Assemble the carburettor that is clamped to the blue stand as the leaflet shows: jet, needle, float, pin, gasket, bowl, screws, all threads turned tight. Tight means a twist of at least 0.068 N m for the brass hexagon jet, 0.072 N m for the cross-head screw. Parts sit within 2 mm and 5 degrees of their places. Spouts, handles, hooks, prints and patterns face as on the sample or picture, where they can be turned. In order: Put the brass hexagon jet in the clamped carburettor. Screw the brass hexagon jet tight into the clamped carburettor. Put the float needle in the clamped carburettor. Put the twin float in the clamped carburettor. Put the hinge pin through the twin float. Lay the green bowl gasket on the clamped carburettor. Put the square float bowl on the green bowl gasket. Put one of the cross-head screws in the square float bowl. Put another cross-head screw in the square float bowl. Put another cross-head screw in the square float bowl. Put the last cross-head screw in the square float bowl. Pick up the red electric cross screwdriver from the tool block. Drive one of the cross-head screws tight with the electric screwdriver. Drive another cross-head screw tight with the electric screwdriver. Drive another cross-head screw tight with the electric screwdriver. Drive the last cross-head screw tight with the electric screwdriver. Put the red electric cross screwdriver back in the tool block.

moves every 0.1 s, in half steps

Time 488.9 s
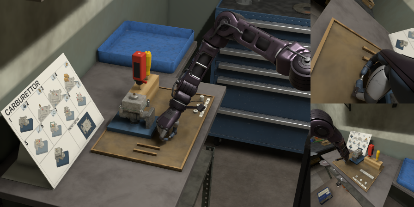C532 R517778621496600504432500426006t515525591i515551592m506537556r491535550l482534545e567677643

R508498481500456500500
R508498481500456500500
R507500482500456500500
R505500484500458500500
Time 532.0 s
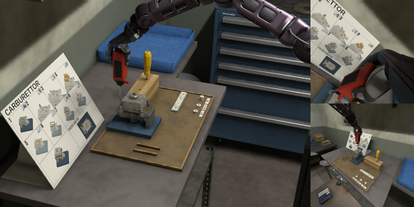C532 R474711641502600499407502536036t509513604i519561605m504562605r490563603l477558592e558643627

R502510496500502497500
hold
Rt507544481i498477492
R501510494499500498500
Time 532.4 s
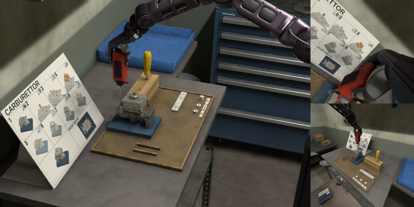C532 R474711641502600499407502537036t510513604i518561605m504562605r490563603l477558592e558643627

hold
hold
Rt507544481m500487496
hold
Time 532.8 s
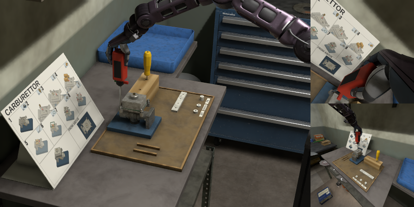C532 R474711641502600499407502537036t512513604i518561605m504562605r490562603l477558592e558643627

hold
R504510495499502498500
hold
hold
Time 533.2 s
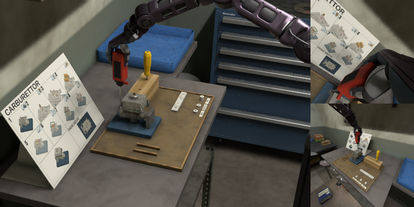C532 R474711641502600498407503538036t514513604i517561605m503561605r490561602l477558592e558643627

R502508496502500499500
hold
hold
R502508496499502498500e494504492
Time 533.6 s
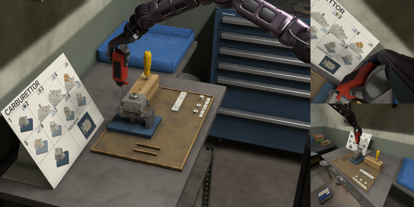C532 R474711641502600499407502538036t514513604i517561605m503561605r490561602l477558592e558643627

hold
R502508496
hold
hold
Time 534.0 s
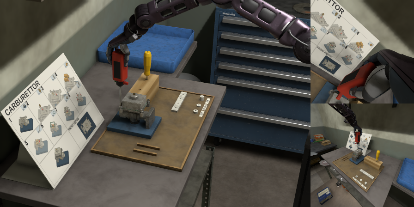C532 R474711641502600498408503539036t514513604i517561605m503561605r490561602l477558592e557643626

R504508495
hold
R502508496502502499500
R502508496
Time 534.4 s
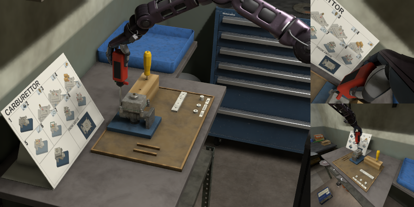C532 R474711641502600499408502539036t514513604i517561605m503561605r490561602l477558592e557643626

hold
hold
Rt503545481i500476492
hold
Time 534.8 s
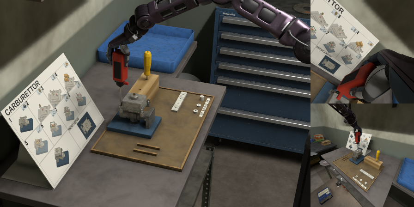C532 R474711640502600499408502539036t512513604i519561605m504561605r490561602l477558592e557642625

hold
R502508496499502498500
R500498497500500500500
Rt510545481i497479493m499487496r500491498
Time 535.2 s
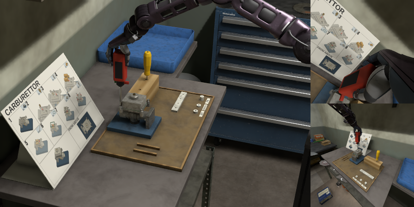C532 R474711640502600499408502538035t505512604i520559605m504562605r490565603l477558592e557642626

hold
Rt514546480
hold
hold
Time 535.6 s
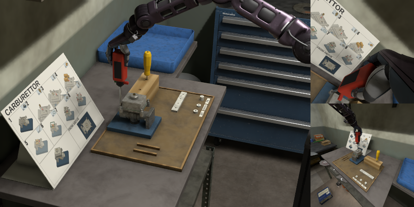C532 R473711640502600499408502539036t510513604i518560605m503562605r490563602l477558592e557642626

hold
Rt510545480i499477492
hold
R503498498500500500500
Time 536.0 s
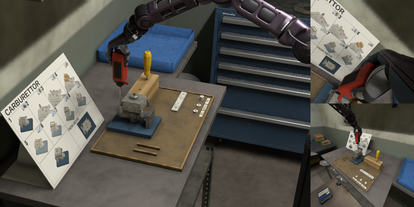C532 R473711640502600499408502538036t511513604i518561605m503562605r490563602l477558592e557642626

R503496498500498500500
R503494498500496500500
R503494498502496499500
R503492498503496500500
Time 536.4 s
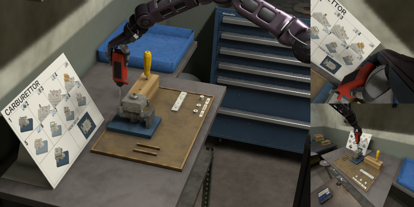C532 R474711640503600499406503535036t512513604i518561605m503562605r490562602l477558592e558642627

hold
R503490498500496500500
R504490495500496500500
R504488495500496500500
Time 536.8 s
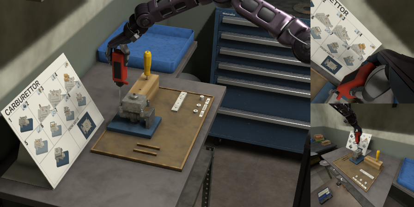C532 R473711640503600499405503532036t513513604i518561605m503562605r490562602l477558592e558643628

R505480496501498502500
R505466496
R509446496
R517434492i499474491
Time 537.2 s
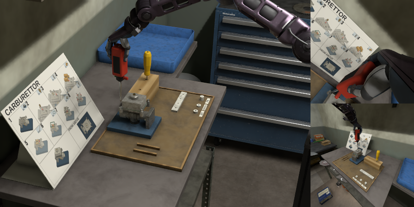C532 R474704640502600500405502531035t519514604i517563605m502561605r490559602l477558592e560640628

R526430488500502500500
R544436482500506500500t500543481i500473491r500495499
R565458474502508499500
R582484469502510499500t497542481e542422473
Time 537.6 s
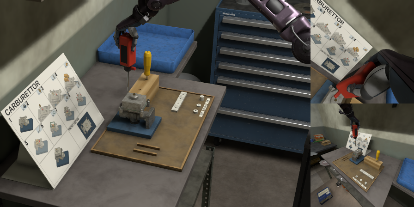C532 R483694637502600500406502535034t520515604i515563605m502561605r489558602l477558592e567628627

R577518470500508497500e526442465
R554546479499506498500t496542481i502472490e502472466
R530558487499504498500
R512552493t495542481r501495499
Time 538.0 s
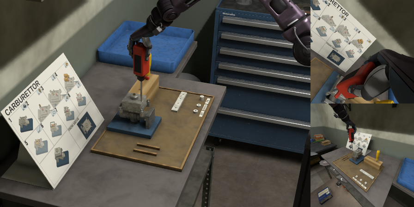C532 R492703633503600500408503539035t518515604i516563605m502561605r489559602l477558592e570620620

R508532497
R506512495
hold
Rt500543481i500474491m502486495
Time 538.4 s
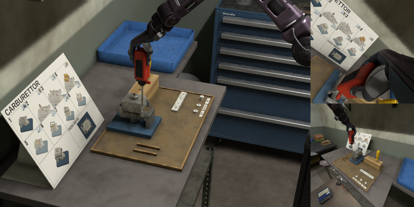C532 R493706633503600500408503539035t513514604i517562605m502562606r490561603l477558592e567621618

hold
hold
hold
R502498499
hold
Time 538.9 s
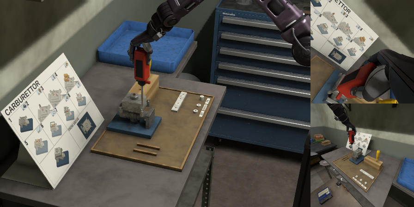C532 R493706633503600500408503539036t512514604i517562605m503562606r490562603l477558592e567621618

R502498499
hold
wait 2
R503504500
R504510505
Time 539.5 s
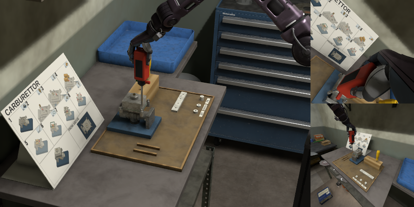C532 R493706634503600500408503539036t512514604i517562605m503562606r490562603l477558592e567621619

R504514505
R503512500
R502510496
R504508495
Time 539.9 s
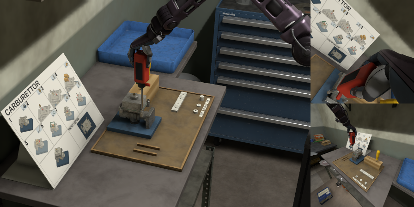C532 R493709635503600499408503539036t512514604i517562605m503562606r490562603l477558592e566623618

R503506498501502502500
R503506498
R503508498
R502512496
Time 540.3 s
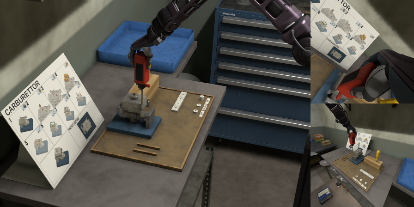C532 R493710634502600500408502540035t512514604i517562605m503562606r490562603l477558592e564623616

hold
hold
R500512497500502497500
hold
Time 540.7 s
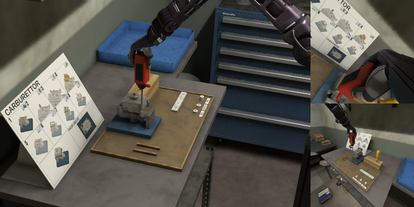C532 R493710635502600500408502540035t511514604i517562605m504562606r490562603l477558592e564623616

hold
hold
hold
Rt505543482i500475492m500486495r500491498
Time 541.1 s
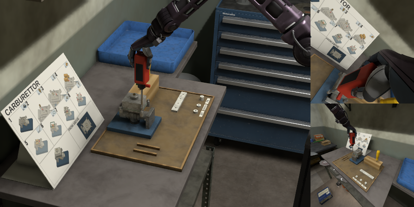C532 R493710635502600500409502540036t511514604i517562605m504562606r490562603l477558592e564623616

R503512498499502498500
hold
hold
hold
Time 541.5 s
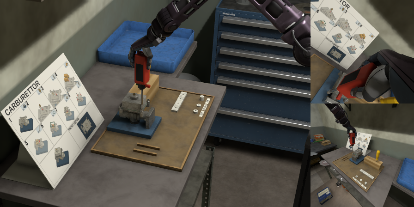C532 R493711635502600500409502541036t511514604i518562605m503562605r489562603l477558592e564623616

hold
hold
hold
R502510496500502500500
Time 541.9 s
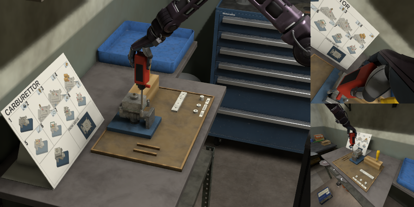C532 R493711635502600500409502541036t511514604i518562605m503562605r489562603l477558592e564623616

hold
Rt505544481i499476492r500492498
hold
hold
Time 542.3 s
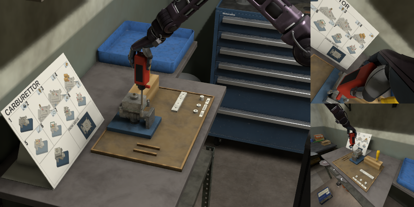C532 R493711634502600500409502542036t512514604i518562605m503562605r489561602l477558592e563623615

hold
hold
R502508496500502497500
hold
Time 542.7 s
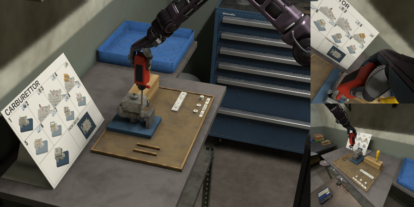C532 R493711634502600500409502542036t513514604i517562605m503562605r489561602l477558592e563623615

hold
hold
R503508498500502500500
hold
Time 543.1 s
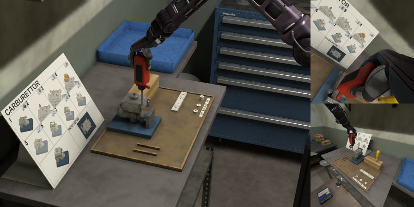C532 R493711634503600500410502543036t513514604i517562605m503562605r489561602l477558592e563623615

hold
hold
hold
R502508499
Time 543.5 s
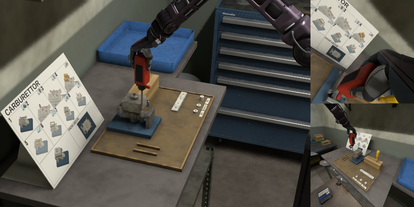C532 R493711634502600500410502543036t512514604i517562605m503562605r489561602l477558592e563623614

hold
R500498497500500500500
hold
Rt512545481i499479493r500491498
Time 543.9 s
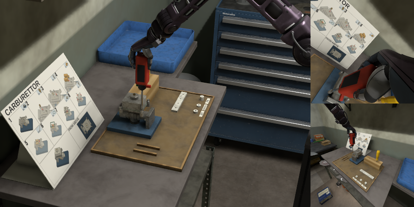C532 R493711634502600500409502542035t505513604i518559605m503562605r490564603l477558592e563623614

hold
Rt513546481
hold
R503498498t513546480
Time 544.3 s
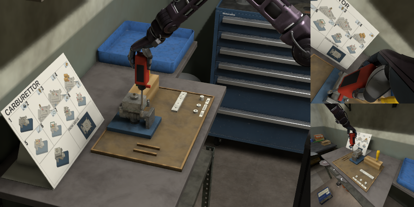C532 R492711634502600500409502542036t507513604i518560605m503562605r490564602l477558592e563623615

R503496498500498500500
R503496498500496500500
R503494498501496502500t513546480
R502494496501496502500
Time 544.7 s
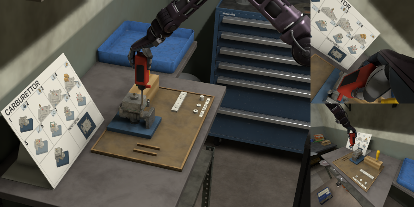C532 R493711635502600500408502540036t510513604i518560605m503562605r489563602l477558592e564623616

R504492495
R504492495500498500500
R505492496503498500500
R503490498503496500500
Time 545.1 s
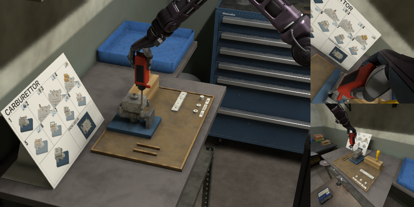C532 R493711634502600500407502537036t511513604i518561605m503562605r489563602l477558592e565623617

R503488498501496502500t511545480i499477492
R503486498
R503480498501498502500
R504462499
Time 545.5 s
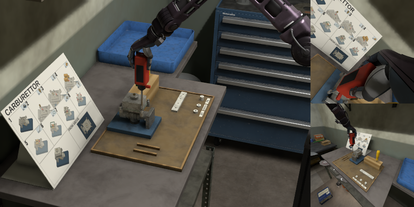C532 R493711634502600500406502534036t513513605i519561605m503562605r489562602l477558592e566623619

R507440502t504545480
R518446524502506499500i499474491
R523458550502510499500t495543481i499473491
R526482568502512499500
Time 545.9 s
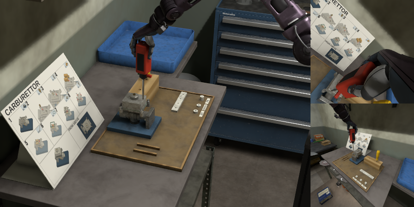C532 R495701639502600501407501536035t518514604i519563605m503561605r489560602l477558592e573620624

R527504570502512499500
R523522550503508498500
R515530526
R506522505503502500500
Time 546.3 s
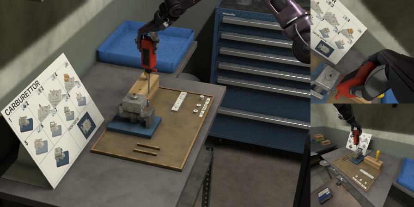C532 R499704650503600502409502542035t515514604i518563605m503562605r489561602l477558592e575622629

R503510498
R502500496
Rt499543481r501495499
hold
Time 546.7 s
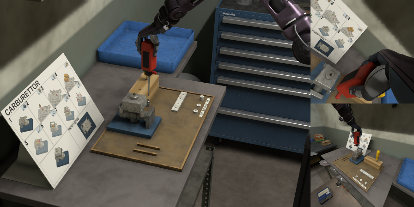C532 R499706650503600503409501542035t515514604i518563605m503562605r489561602l477558592e573622628

R503498498
R502506496
R502514496
R502516496
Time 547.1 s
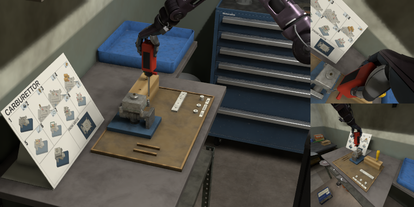C532 R499707650503600503409501542036t512514604i518562605m503563605r489563602l477558592e572623627

R502514496
R502508496
R504506495500502500500
R502506496
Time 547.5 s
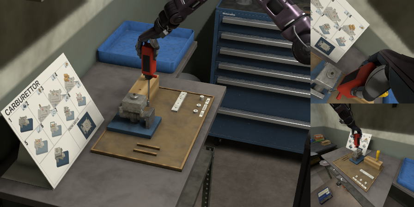C532 R499710650503600503409501543036t512514604i518562605m503563605r489563602l477558592e571624626

R502508496
R502510496
Rt504543481i499474491m501485495
R502512496
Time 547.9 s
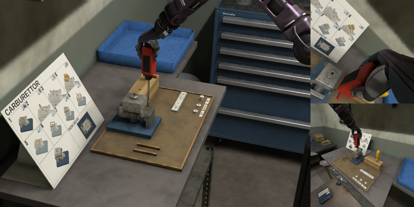C532 R499710650502600503410500543036t511514604i519562605m503563605r489563602l477558592e570624626

hold
hold
R503510498499502498500
hold
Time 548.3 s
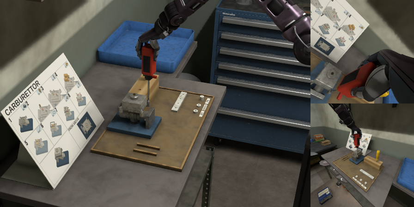C532 R499710650502600503410500543036t511514604i520561605m504563605r490563602l477558592e569624625

Rt506544481i497476492
R502510496
hold
R502510496
